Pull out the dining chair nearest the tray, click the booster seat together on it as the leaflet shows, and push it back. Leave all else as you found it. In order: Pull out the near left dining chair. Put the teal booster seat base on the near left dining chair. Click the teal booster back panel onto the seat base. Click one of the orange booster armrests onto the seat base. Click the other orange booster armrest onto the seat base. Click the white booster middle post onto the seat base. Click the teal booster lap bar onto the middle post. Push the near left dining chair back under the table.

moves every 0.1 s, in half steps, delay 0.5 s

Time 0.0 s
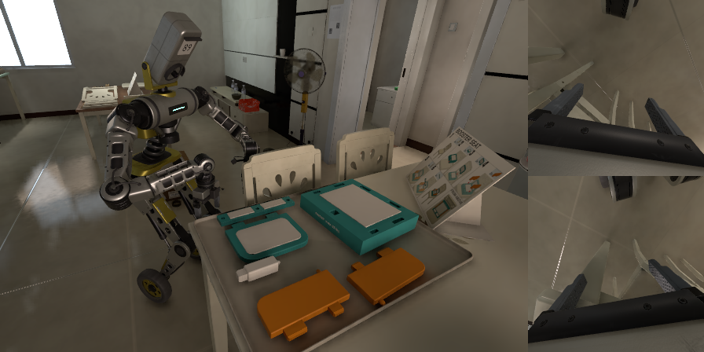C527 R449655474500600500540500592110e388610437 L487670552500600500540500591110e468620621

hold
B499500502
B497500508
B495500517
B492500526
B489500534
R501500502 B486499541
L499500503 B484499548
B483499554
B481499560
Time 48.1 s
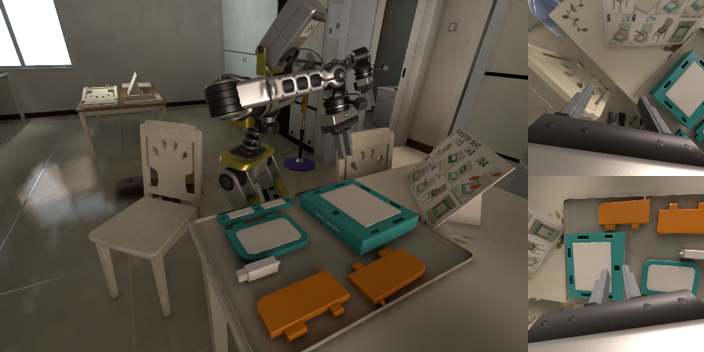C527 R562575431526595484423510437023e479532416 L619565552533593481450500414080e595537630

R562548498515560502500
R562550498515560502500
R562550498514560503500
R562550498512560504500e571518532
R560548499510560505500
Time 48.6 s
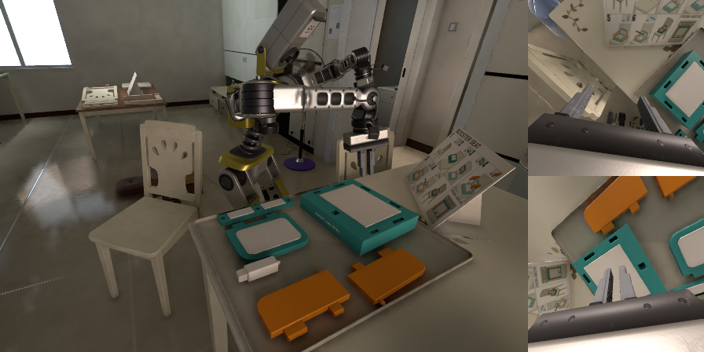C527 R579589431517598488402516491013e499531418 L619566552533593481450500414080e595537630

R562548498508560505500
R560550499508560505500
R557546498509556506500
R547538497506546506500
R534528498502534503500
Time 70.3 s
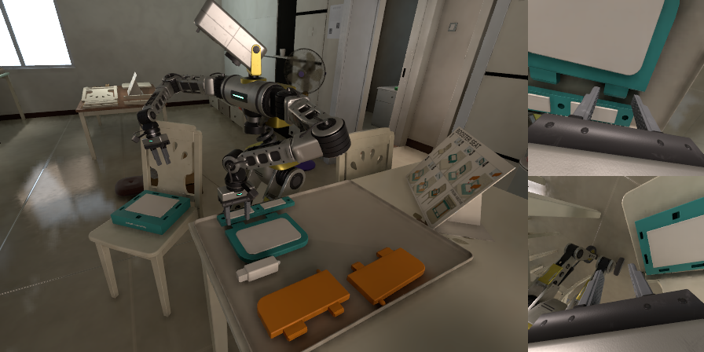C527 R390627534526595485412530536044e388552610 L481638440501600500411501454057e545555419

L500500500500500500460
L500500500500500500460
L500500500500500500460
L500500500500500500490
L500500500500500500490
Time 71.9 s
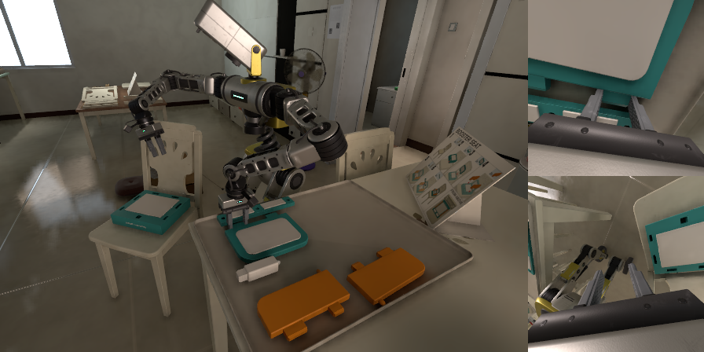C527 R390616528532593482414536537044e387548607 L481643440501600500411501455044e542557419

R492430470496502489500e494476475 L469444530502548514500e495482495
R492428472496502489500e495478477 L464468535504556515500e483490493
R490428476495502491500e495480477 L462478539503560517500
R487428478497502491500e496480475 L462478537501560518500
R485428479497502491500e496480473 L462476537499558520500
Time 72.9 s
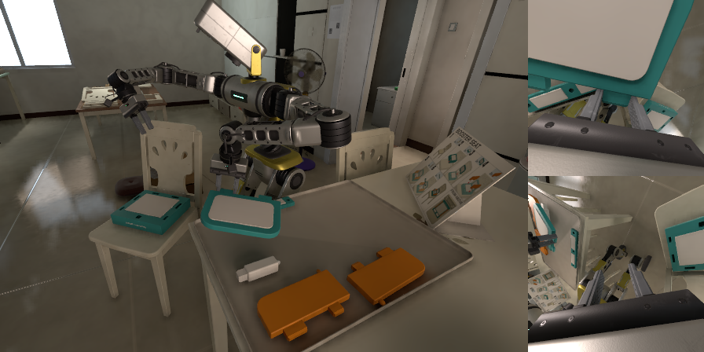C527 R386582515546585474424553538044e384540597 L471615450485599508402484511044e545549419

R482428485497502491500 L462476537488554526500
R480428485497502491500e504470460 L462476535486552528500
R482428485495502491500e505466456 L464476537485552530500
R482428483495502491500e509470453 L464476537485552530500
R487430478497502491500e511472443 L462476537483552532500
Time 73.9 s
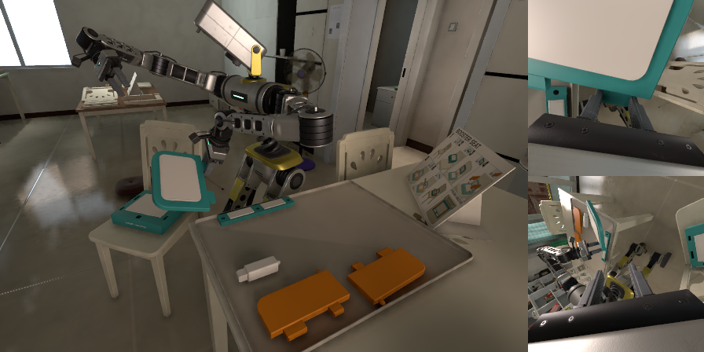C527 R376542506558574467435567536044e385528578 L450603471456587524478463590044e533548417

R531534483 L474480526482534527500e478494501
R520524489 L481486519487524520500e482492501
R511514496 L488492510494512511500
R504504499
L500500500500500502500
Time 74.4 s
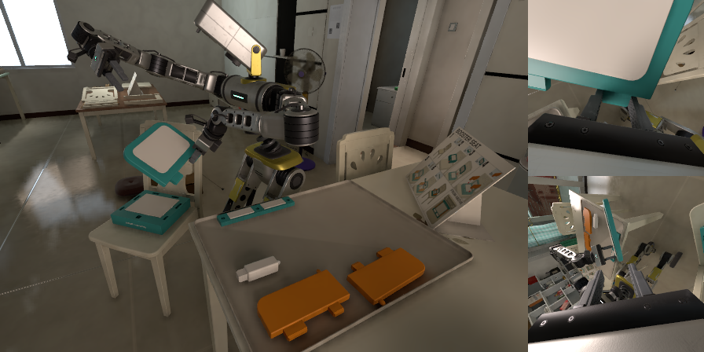C527 R382539498561571465439571536044e385529572 L439596481444577531531485594044e524547416

hold
L502498500500500502500
hold
R502502498 L500498500
R509516493498500498500e496518499 L500498500500500502500
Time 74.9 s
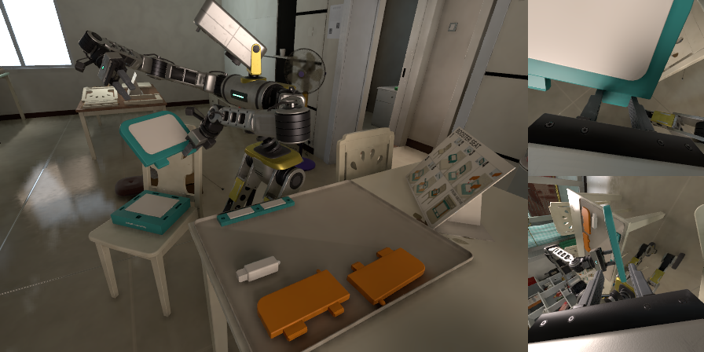C527 R387545495561571465439571536044e384531574 L434593486439571535550500587044e519546416

R520532487e493536503
R529542482498500498500
R534546479498498498500
R534544479498498498500e495536495
R531538481498500498500e496534499
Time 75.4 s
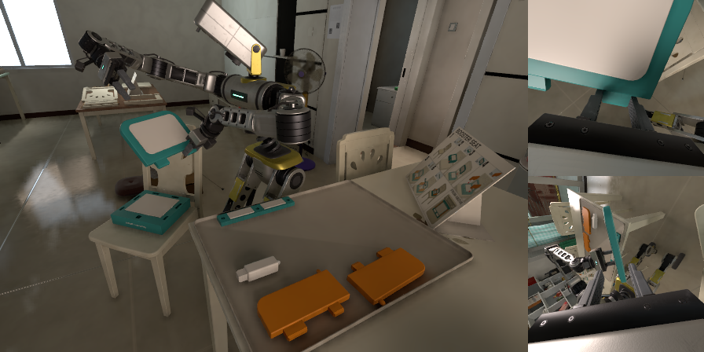C527 R387545495561571465439571536044e384531574 L435593486439571535550500587044e520546416

R531534483
R529532484
R527530484 L500500500
R523524485
R515514492
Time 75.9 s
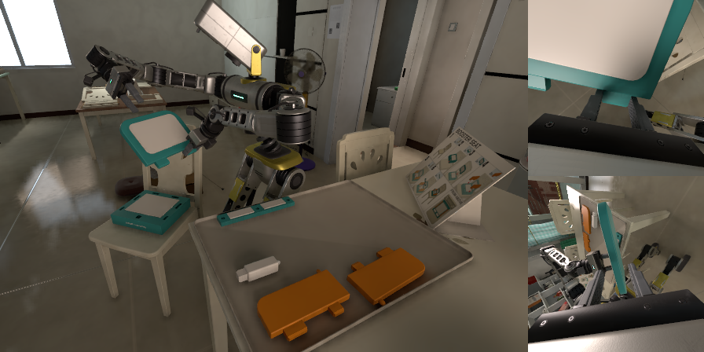C527 R394555490563569464441573535044e382541574 L435593486439571535550500587044e520546416

hold
hold
R498500500500500500460
R498500500500500500460
R500500500500500500474
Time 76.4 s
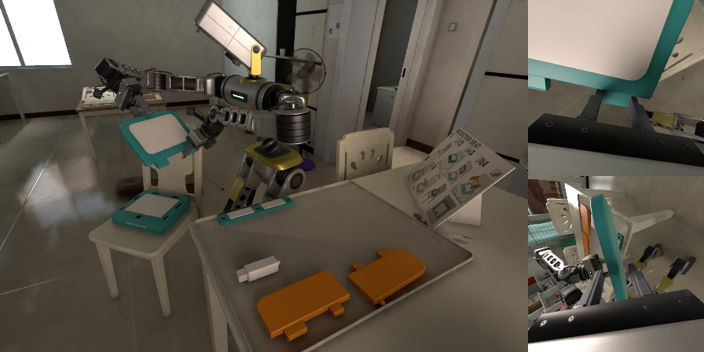C527 R402564485563568464441573534044e382546573 L435593486439571535550500587044e520546416

hold
hold
hold
L498500500500500500521
hold
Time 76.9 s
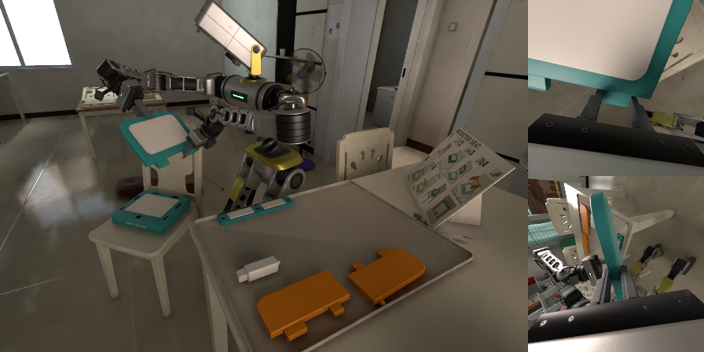C527 R402565485563568464441573534018e382546573 L435593486439571535550500587044e520546416

L500500500
hold
R493508505 L511490496
R480524513 L525472486
R469538528504504501500 L539456472502496498500
R469546546510510502500 L551450455507488493503
R470548564518518503500 L549464445514476486510
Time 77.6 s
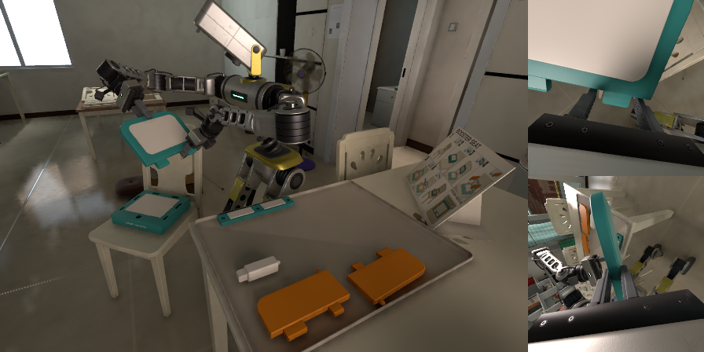C527 R402565485563569464441573535018e382546573 L434593486439571535550500587065e519546416

R469552580526524504500e507498572 L536492439521462479500
R468556588527526506500e510494577 L522516435527454472507
R468556590529526507500e515498575 L518526434527450470500
R469556592529526507500e517504571 L516526434527450470508
R469554592527528506500e520504566 L516524436527450472500
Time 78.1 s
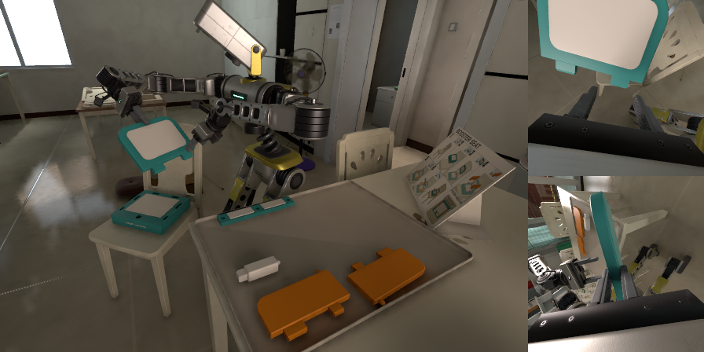C527 R397572491561570464441571539018e381549579 L442585479439571534546497589068e534543417

R470554590527530506500e524502565 L518524438527450472507
R468554590525530508500 L518526436527450472500
R468554590523530510500 L518526436527450472508
R469554592523532510500 L518524436527450472500
R469554592523532510500 L516524436524448473500
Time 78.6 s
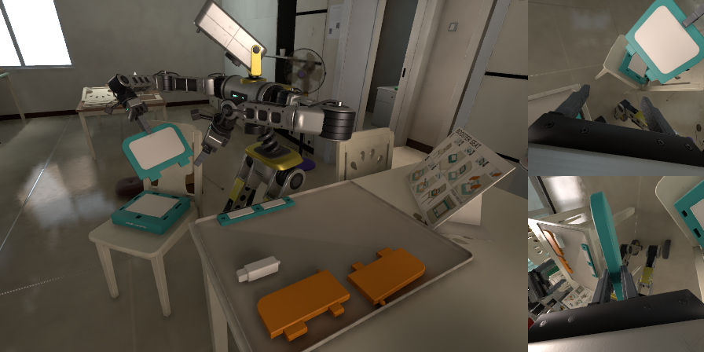C527 R388588515548583470451553569018e384550599 L450587462444578527502469595090e547546420

R467554592522532512500 L516524436520444475500
R468554590521534511500 L516524436516444476500
R468552590518534513500 L516524436516444478500
R467552592516534513500 L516524436515442480500e500494502
R469552592516534515500 L518524436513442480500
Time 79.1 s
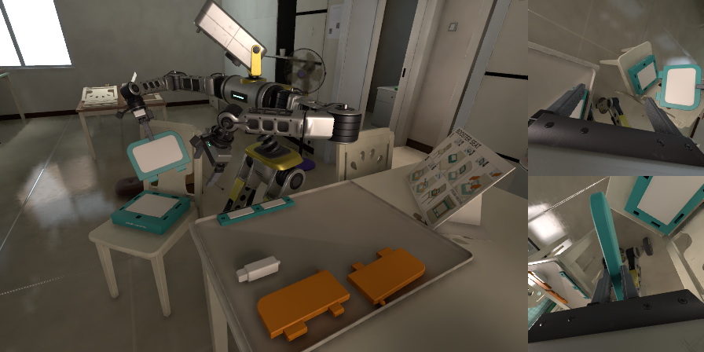C527 R380603540533592479472531591018e392551617 L454594445454585524450452572105e551547422

R468554590516534515500 L516522436514442478500
R470556588514534514500 L518526436516442478500
R472564579512530514500 L518524436514442478500
R478578565510524512500 L518524438514442478500
R485590542507516507500 L516524438513442480500
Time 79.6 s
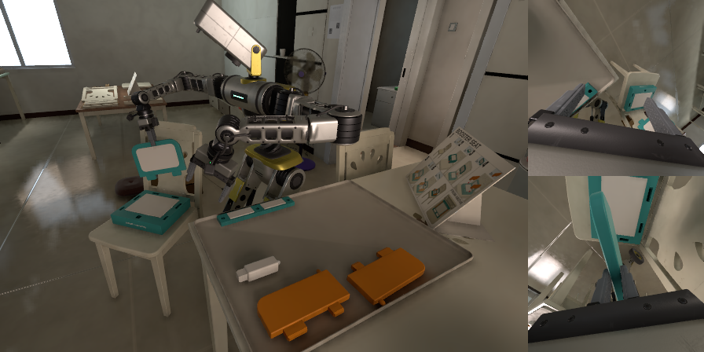C527 R371618565516598489500512599018e402552630 L459601427462591518413459526105e552548422

R495596517 L516524438511442483500
R500588502 L517520444506448487500
R500570498 L513516457502460490500e484496496
R500542498 L506508473499474494500e488494496
R502516500 L502502488e496496499
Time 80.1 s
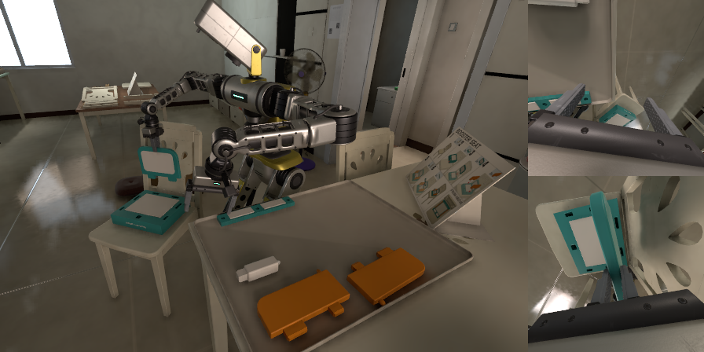C527 R363636587501600498528501596018e408552636 L464607409473596512407478469105e548548420

hold
R500498500 L500500500
hold
R500502498 L503502494500494498500
R498508498502498498500 L504506484501484496500
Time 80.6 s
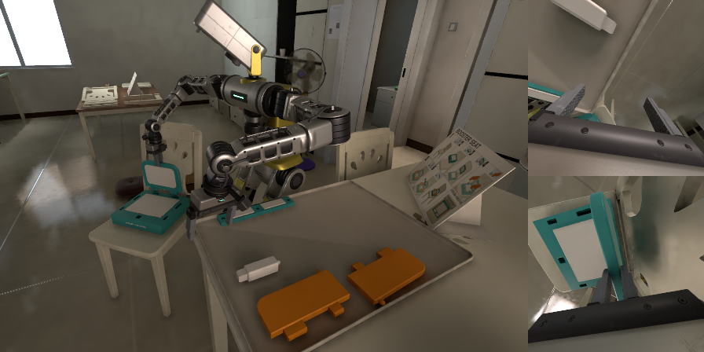C527 R362657590500600500531501595018e402557630 L467612396480598508427491432105e544547419

R498514498e488498488 L506510473501474494500
R500518500 L510514461501464492500
R498518500 L513516453502456490500
R502522500 L514518452502454490500
R500524500 L512518451502454490500
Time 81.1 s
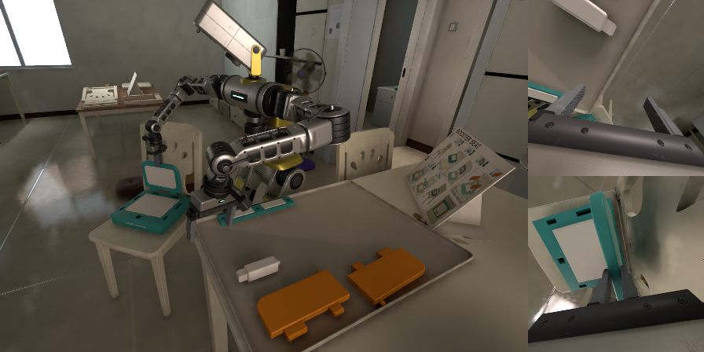C527 R362658590500600499531501595018e402557630 L468612396480598507429491431105e544547419

R500526502 L514518452500452490500
R500526502 L514516452500452490500
R500526500 L514516452502454490500
R498524500 L513516453502454490500
R498524500 L511516457500456490500e458502496
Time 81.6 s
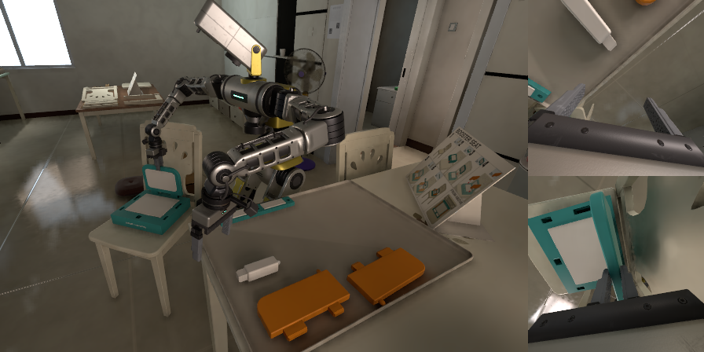C527 R362663589501600500530500595018e399559626 L471616385486599503456497410105e540548418

R498518500 L506512464499464492500
R498508500 L502508472499474494500
R498502500 L503506482501484496500
L501502492500492498500
R496500499
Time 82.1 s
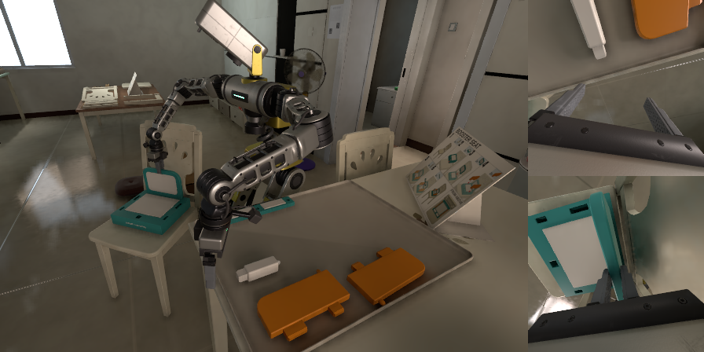C527 R362667589500600500530500595018e398561624 L475621372495600501500500400105e531549416

hold
hold
R500500500
hold
hold
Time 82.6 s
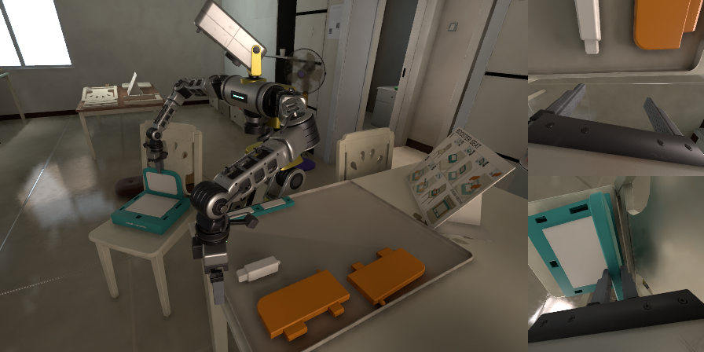C527 R362667590500600500530500595018e398561625 L476623365500600500522500402105e524550416

hold
R500500500500500500524
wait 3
R500492500
R498468500
R496444499
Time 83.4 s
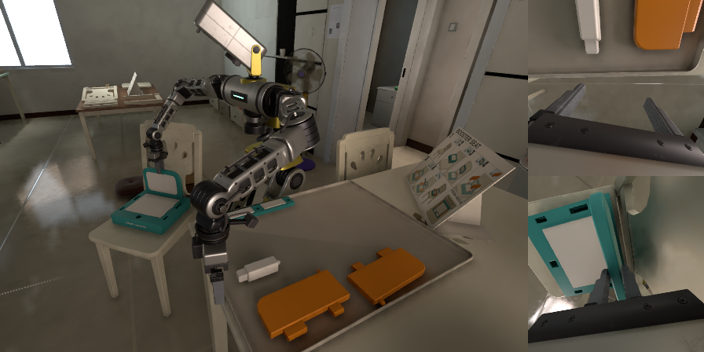C527 R362667590500600500530500595038e398560625 L476623365500600500522500402105e524550416

R498424500
R500412500
R500406500
R500412500
R500430500
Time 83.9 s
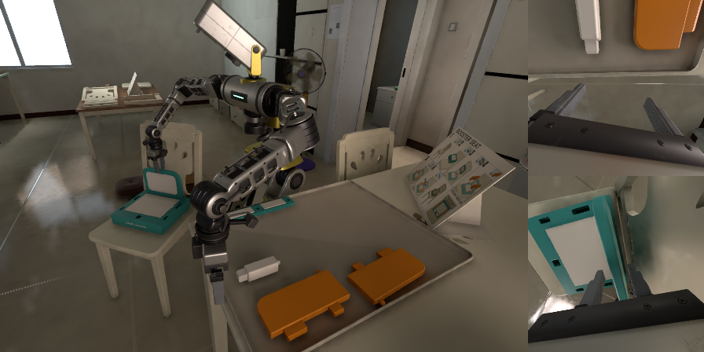C527 R362662590500600501530499595042e399559626 L476623365500600500522500402105e524550416

R500454500
R500478500
hold
hold
hold
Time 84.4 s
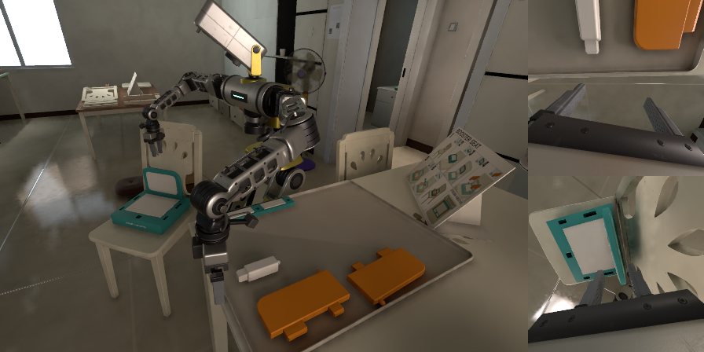C527 R362639590500600500530500595042e407553635 L476623365500600500522500402105e524550416

hold
hold
R500502498
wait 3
B500500503
B500500515
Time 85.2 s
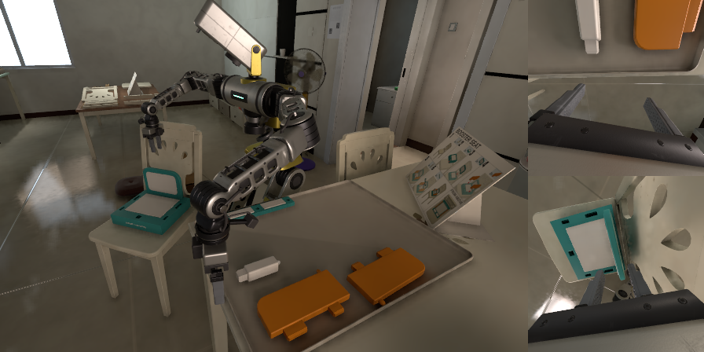C527 R362635590500600500530500595042e409552637 L476623365500600500522500402105e524550416

L500500500 B500500533
R500500498 L502500498 B500500549
R499500496 L504500499 B500500558
B500500559
B500500553
B500500541
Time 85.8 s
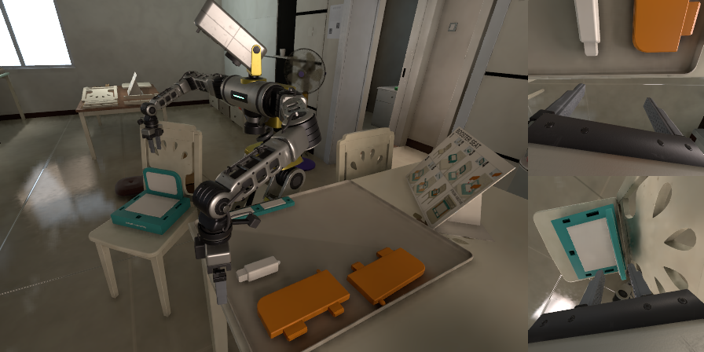C527 R361635587500600500528500596042e407552635 L479623365500600500523500403105e526550417

R499500502 L497500501 B500500523
R500500504
L496500500
hold
hold
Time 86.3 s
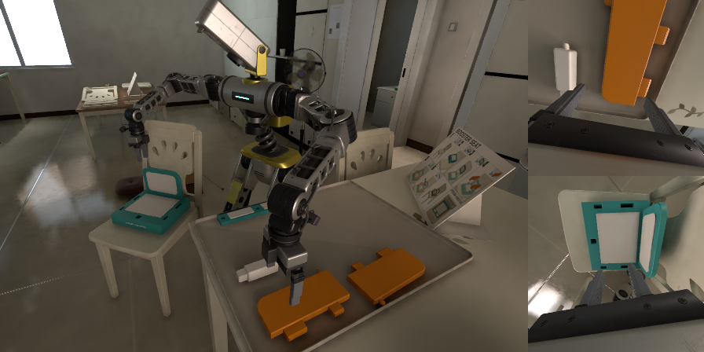C527 R355635557500600500508499600042e390552614 L516623364500600500543500410105e552550425

hold
R516484483499514493500 L504522502
R533466464495530487503 L505546502
R548452447494542480500 L505560502
R558442438493552475500 L504558502
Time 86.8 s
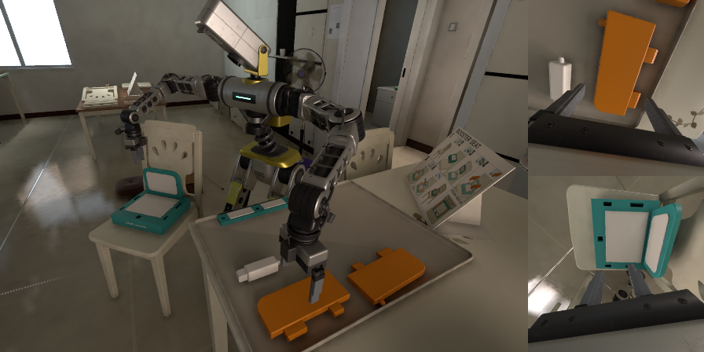C527 R354635552500600500504500600042e387552610 L522623365500600500546500411105e556550427

R560438433492556474500 L500554500
R560440434493552475500 L500550500
R548452447494542478500 L500538500
R534466463497532483503 L500524500500500500460
R518480479498518490500 L500510500498500499460
